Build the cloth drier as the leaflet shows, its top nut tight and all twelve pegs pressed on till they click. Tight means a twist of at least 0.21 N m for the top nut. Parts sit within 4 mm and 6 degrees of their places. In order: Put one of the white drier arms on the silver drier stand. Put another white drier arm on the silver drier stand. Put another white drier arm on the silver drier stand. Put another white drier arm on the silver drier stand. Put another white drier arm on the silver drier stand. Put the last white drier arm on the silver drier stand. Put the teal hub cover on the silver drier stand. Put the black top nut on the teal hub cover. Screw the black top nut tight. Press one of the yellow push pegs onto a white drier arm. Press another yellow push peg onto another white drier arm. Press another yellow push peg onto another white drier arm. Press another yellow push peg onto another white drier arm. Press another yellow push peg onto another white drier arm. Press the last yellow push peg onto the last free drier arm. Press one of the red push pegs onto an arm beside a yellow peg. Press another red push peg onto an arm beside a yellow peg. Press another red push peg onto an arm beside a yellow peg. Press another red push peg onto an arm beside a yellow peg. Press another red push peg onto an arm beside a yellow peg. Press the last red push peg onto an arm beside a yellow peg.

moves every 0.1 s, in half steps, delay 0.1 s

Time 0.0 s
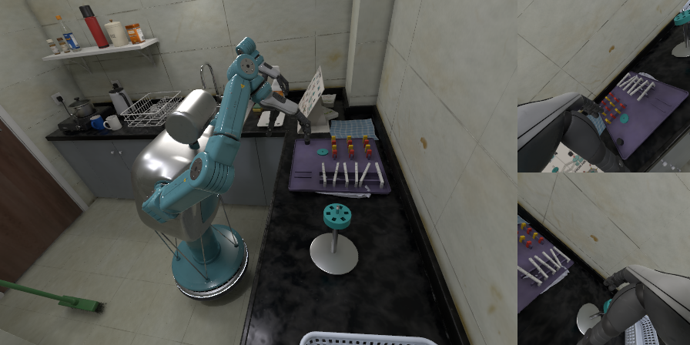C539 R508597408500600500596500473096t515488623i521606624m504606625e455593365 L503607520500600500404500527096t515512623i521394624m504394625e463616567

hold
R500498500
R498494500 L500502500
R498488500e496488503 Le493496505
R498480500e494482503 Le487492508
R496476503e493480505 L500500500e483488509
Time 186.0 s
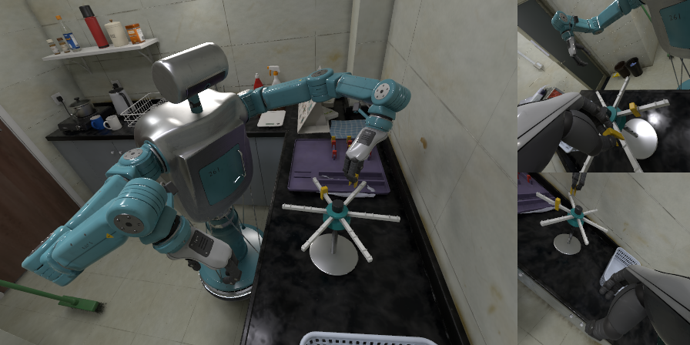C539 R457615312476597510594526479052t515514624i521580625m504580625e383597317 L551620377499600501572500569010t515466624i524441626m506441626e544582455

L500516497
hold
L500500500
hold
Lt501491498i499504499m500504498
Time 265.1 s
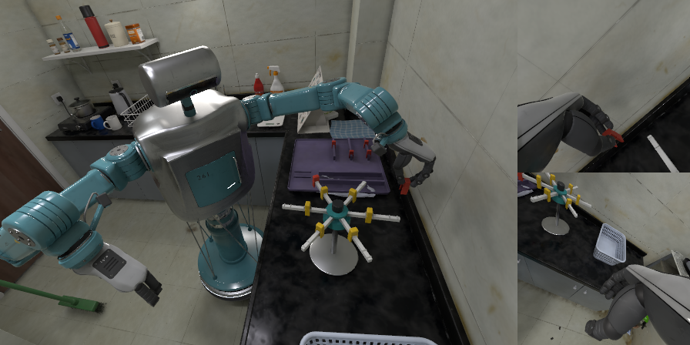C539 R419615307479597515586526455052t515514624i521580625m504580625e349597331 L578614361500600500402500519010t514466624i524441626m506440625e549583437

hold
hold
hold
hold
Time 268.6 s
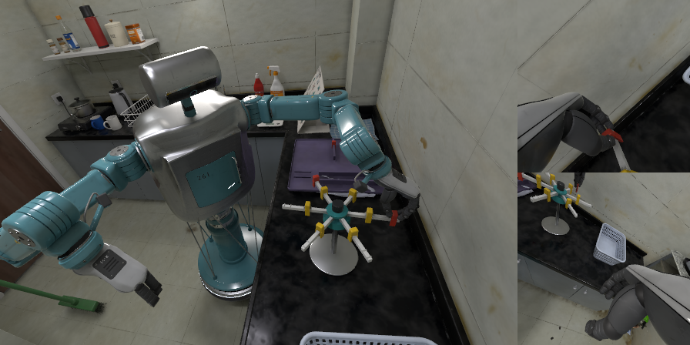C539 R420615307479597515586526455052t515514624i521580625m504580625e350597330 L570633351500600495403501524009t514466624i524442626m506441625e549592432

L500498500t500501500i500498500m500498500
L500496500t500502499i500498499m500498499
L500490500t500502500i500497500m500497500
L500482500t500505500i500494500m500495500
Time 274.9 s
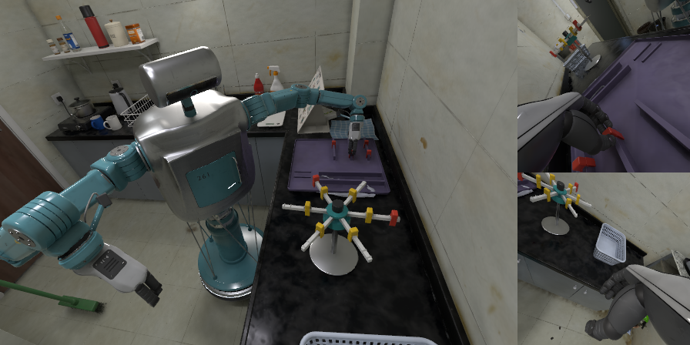C539 R420615307479597516586526455052t515514624i521580625m504580625e350597330 L590680490500600498525502597010t516465624i524439625m507440625e532614519

L500468500
L500462500
L500474500
hold
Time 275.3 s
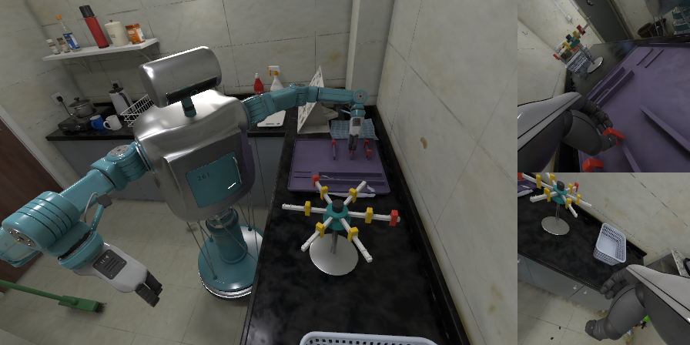C539 R420615307479597515586526455052t515514624i521580625m504580625e350596331 L590673490501600498525502597010t515465624i524440625m507440625e531612521

hold
hold
L500472497500498500500
L499440494
L496416489500496500500
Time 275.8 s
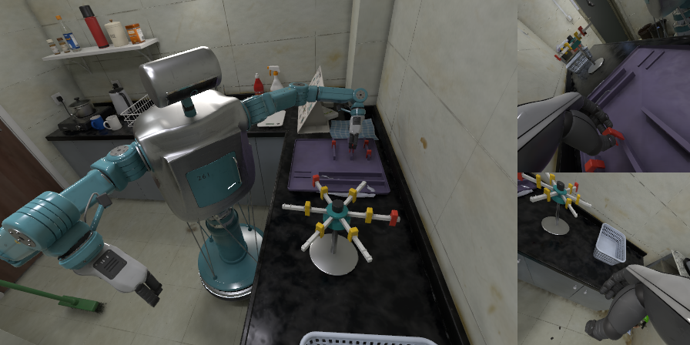C539 R420615307479597516586526455052t515514624i521580625m504580625e350597330 L590670490500600498524502597010t515465624i524440625m507440625e531612521

L494404478500494500500
L490392461502494501500e496488505
L485386448502492501500e503492500
L481390434500492500500
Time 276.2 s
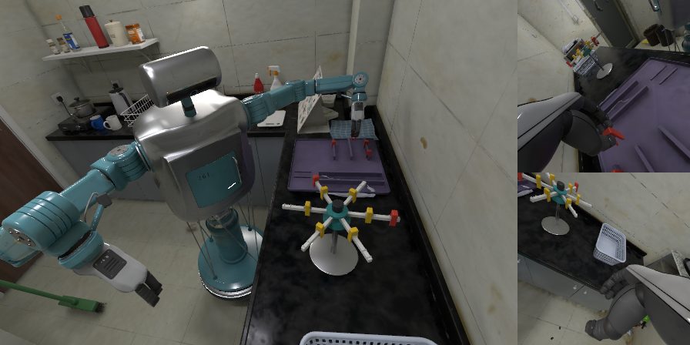C539 R420615307479597515586526455052t515514624i521580625m504580625e350596331 L588650485501600499521501598010t515465624i524440625m507440625e529609523

L476400420499492502500
L473412408499492502500
L472422399499490502500
L471434391499490502500
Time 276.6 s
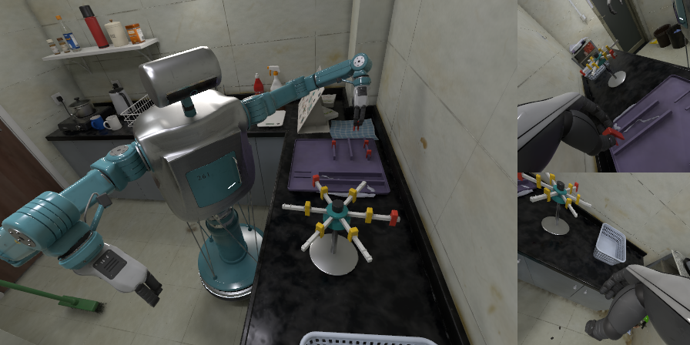C539 R420615307479597515586526455052t515514624i521580625m504580625e350596331 L584628468501600499514501599010t515465624i524440625m507440625e532606521

L468448386500490500500
L464462380500490500500
L465474376499490502500
L465488373499490502500
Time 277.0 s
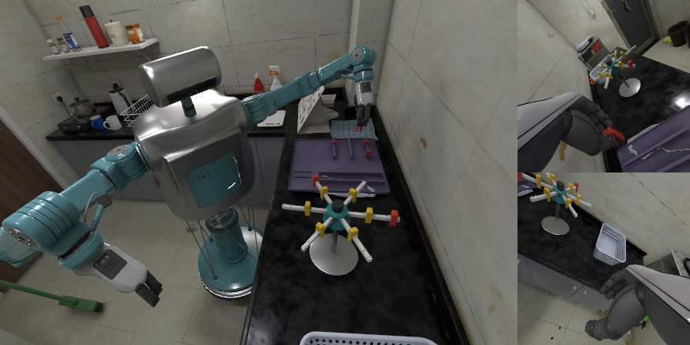C539 R420615307479597515586526455052t515514624i521580625m504580625e350596330 L576615440501600500506500600010t515465624i524440625m507440625e541600511

L464496375497490500500
L464500375498490499500
L465500373500492500500
L465502373500492500500e537474414
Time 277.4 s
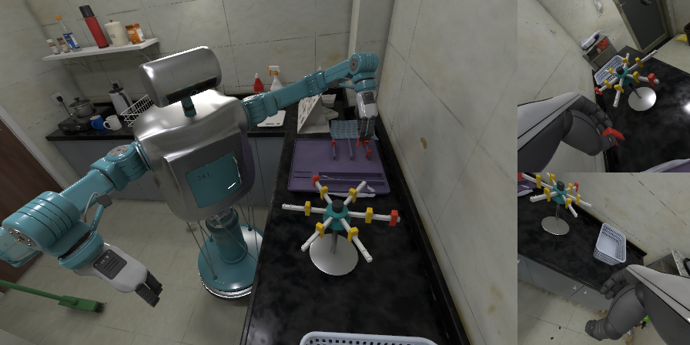C539 R420615307479597515586526455052t515514624i521580625m504580625e350596330 L569614416501600500499500600010t515465624i524440625m507440625e548596500

L465502373497490500500t501495499m499504498e529472411
L465500373497490500500e524472405
L466502374500490500500e516474396
L468500373498490499500
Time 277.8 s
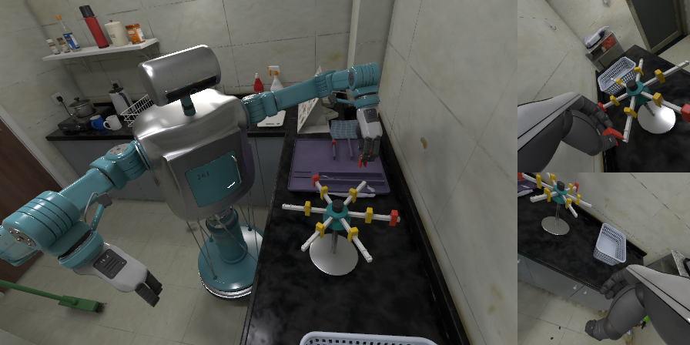C539 R420615307479597515586526455052t515514624i521580625m504580625e349596331 L561614389500600500493500600010t515466624i524440625m506440625e555590480

L465498373498490499500
L466500374498490499500
L468502373498490499500
L468502378498492499500e467480383
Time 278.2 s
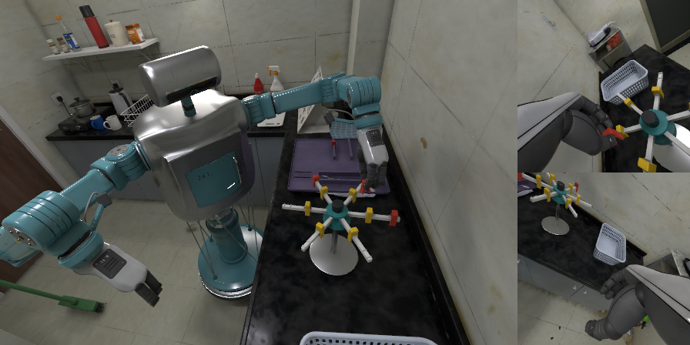C539 R420615307479597515586526455052t515514624i521580625m504580625e350596331 L553614361500600500486500599010t516466625i524440625m506441625e554586455

L471502385500492497500e457478393
L474508401500492497500e456490404
L480520416498494499500e459502422
L487534439498496499500e470512444
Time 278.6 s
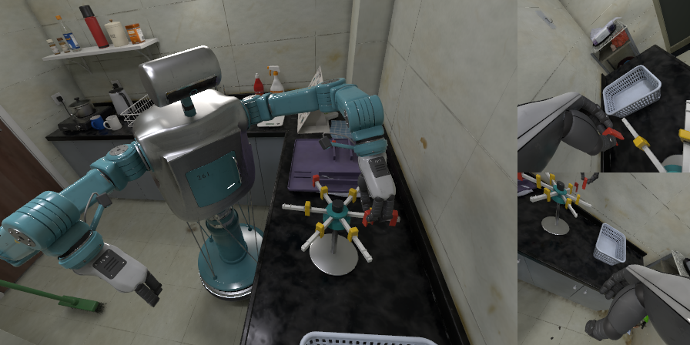C539 R420615307479597515586526455052t515514624i521580625m504580625e349596331 L545616335500600501480499598010t516466625i524440625m506441625e544583427

L494540459498496499500
L499536479
L502528491
L501514498
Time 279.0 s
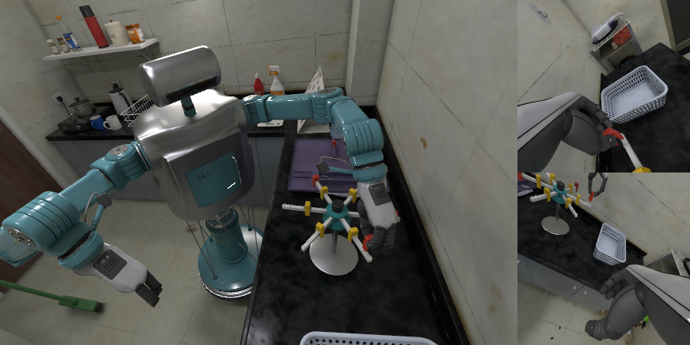C539 R420615307479597515586526455052t515514624i521580625m504580625e349596331 L543622327500600500478500598010t516466625i524440625m506441625e541585422

L502504501
hold
hold
L501508498501502498500t500492498i499503499
L501514498500504497500t500487496i499506498m500505498
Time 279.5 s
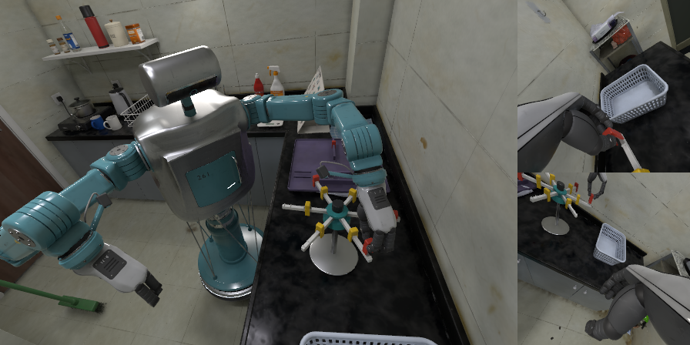C539 R420615307479597515586526455052t515514624i521580625m504580625e349596331 L543624327500600500478500597010t516466625i524440625m506441625e541586422

L501518498t501485495i499507498m500507497
L500520500t501485495
L500520500
L500520500
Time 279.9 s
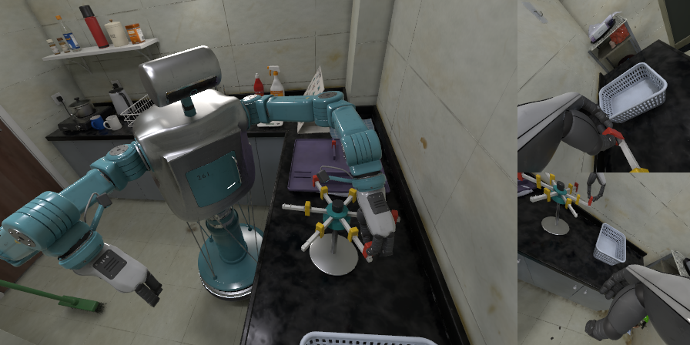C539 R420615307479597515586526455052t515514624i521580625m504580625e349596331 L544628326501600500479500598009t515465624i524440625m507441625e542588422

L500520500
L500522500
L500518500
L500518500
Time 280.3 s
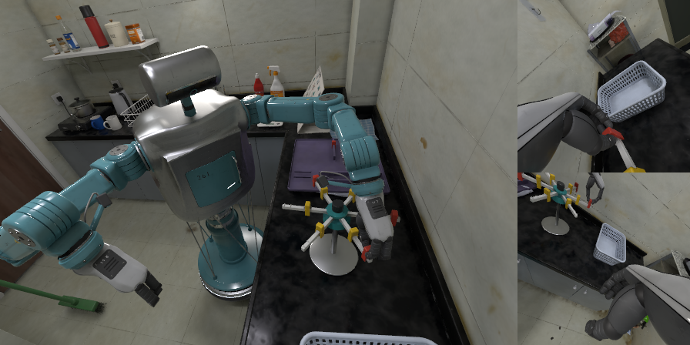C539 R420615307479597515586526455052t515514624i521580625m504580625e349596331 L544631326501600499479501598009t515464624i524440625m507441625e542590422

L500518500
L500516500
hold
L500512500503500500500
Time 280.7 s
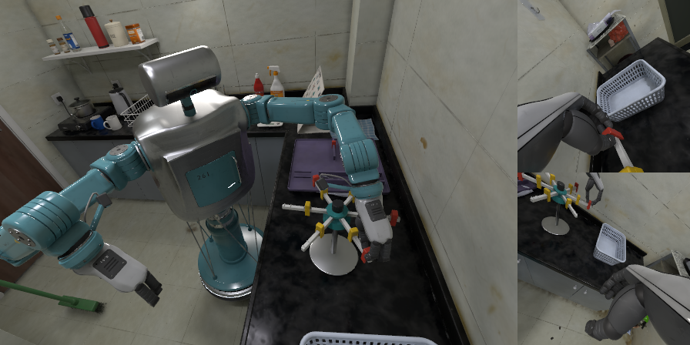C539 R420615307479597515586526455052t515514624i521580625m504580625e349596331 L544633326501600499479501598009t515465624i524440625m507441624e543591423

hold
hold
L500506500t501493498i499503499m500504499
L500502500t501500500i500501500m500501500
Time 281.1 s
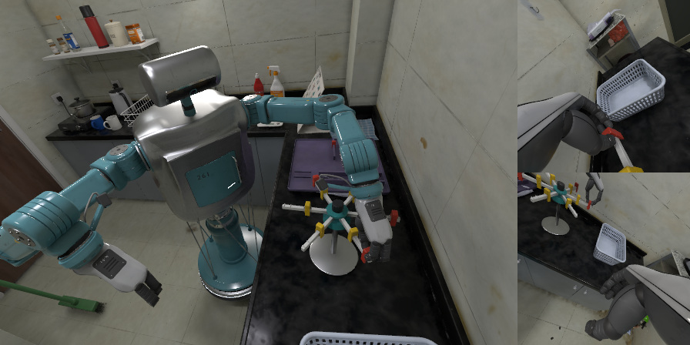C539 R420615307479597515586526455052t515514624i521580625m504580625e349596331 L544633326502600500479501598009t515465624i524440625m507441624e543591422

L500500500t500501500i500499500m500499500
L500498500t500501500i500498500m500498500
L500496500t500501500i500497500m500497500
L500492500t500502500i500497500m500497500
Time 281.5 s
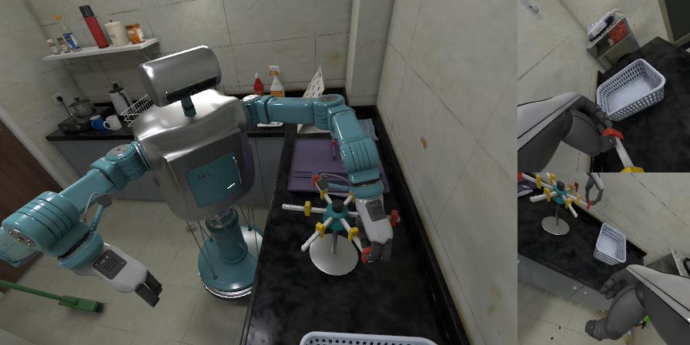C539 R420615307479597516586526455052t515514624i521580625m504580625e349596331 L544632326502600500479500598013t515467625i524438625m507439625e542590422

L500484500t500506499i500496500m500496500
L500476500
L500472500t500504500
L500470503t500501500
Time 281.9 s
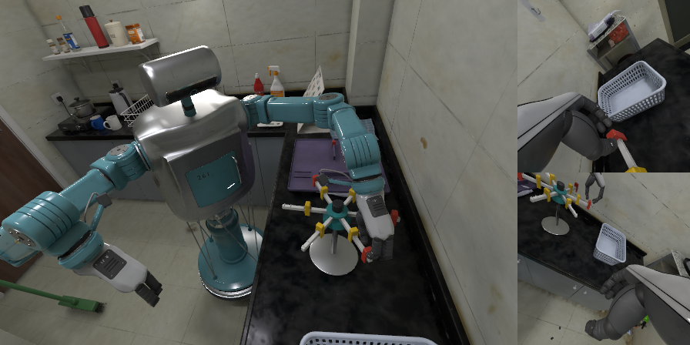C539 R420615307479597515586526455052t515514624i521580625m504580625e349596331 L544629326502600500479500598022t515472624i524435625m507435625e542589422

L505458527500502500500e512474527
L510448559500504500500t500499500
L517460595500504500500
L521484618502506501500
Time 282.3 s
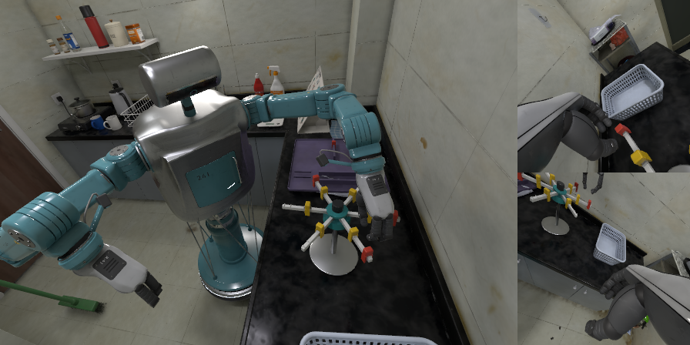C539 R420615307479597516586526455052t515514624i521580625m504580625e349596331 L545619335502600500481500598022t515472624i524434625m507435625e545584428

L523496630502508501500
L522500631502508501500
L522502631502508501500e523516630
L523502633502508501500e510514630
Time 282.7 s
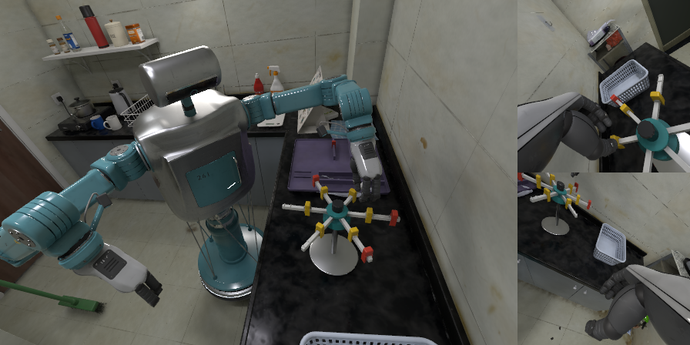C539 R420615307479597516586526455052t515514624i521580625m504580625e349596331 L550618362502600500486501599022t515472624i524434625m507435625e554586453

L523500633502508501500
L522500634502508501500
L522502634503508502500
L523502633503508502500
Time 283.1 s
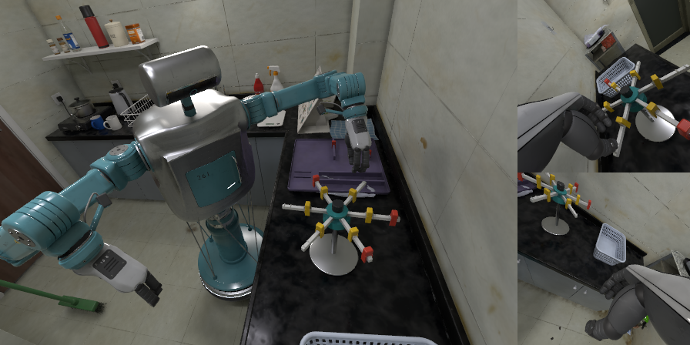C539 R420615307479597516586526455052t515514624i521580625m504580625e349596331 L555618395502600499493501600022t515472624i524434625m507435625e553593487

L523500633502508501500
L523500633502508501500
L523502633502510501500
L523500633502510501500e445536579
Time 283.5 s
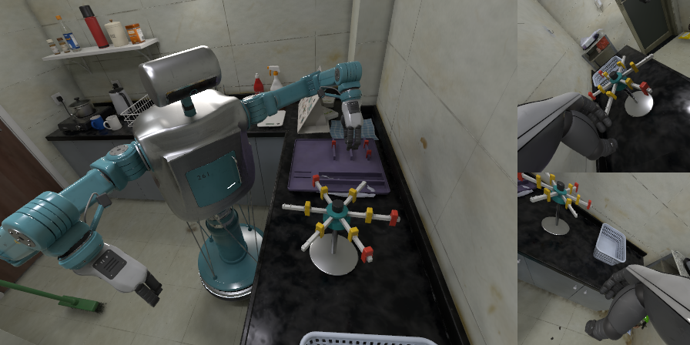C539 R420615307479597516586526455052t515514624i521580625m504580625e349596331 L559618420502600499498501600022t515472624i524434625m507435625e545598505

L523500633502508501500e444538565
L523502633502508501500e448536553
L523500633502510501500
L523500633502510501500
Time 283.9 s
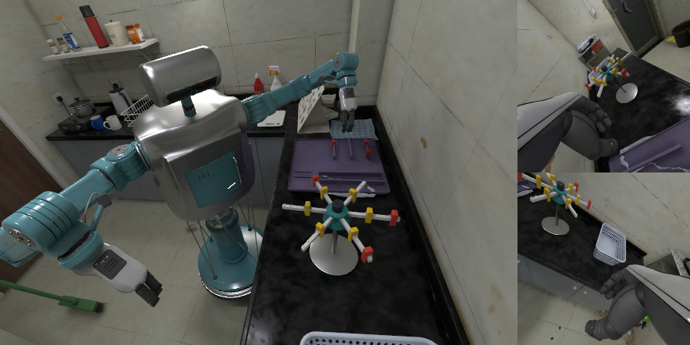C539 R420615307479597516586526455052t515514624i521580625m504580625e349596331 L564618448501600499504501600022t515472624i524434625m507435625e533606520

L525500634504508501500
L523502635504508501500
L523506633502508501500e459480529
L523512630502508501500e457454532
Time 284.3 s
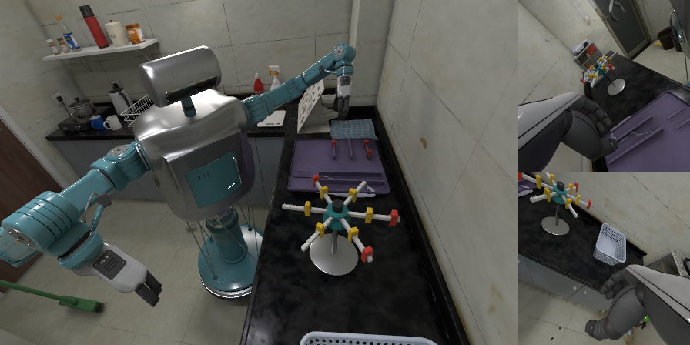C539 R420615307479597516586526455052t515514624i521580625m504580625e349596331 L569619480500600499512501599022t515472624i524434625m507435625e521608529

L521534623503508500500e457444529
L519560614503508500500e463456522
L517586598503508500500
L515604578501506498500
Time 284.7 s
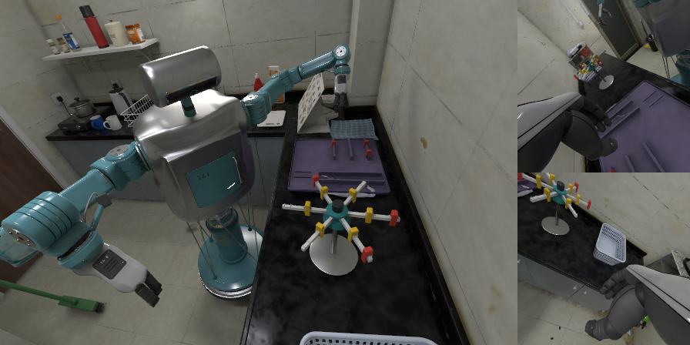C539 R420615307479597516586526455052t515514624i521580625m504580625e349596331 L573628502500600499517501599022t515472624i524434625m507435625e515600533

L511614560501506498500
L507614546503506500500
L505608532503506500500
L504596521501506498500
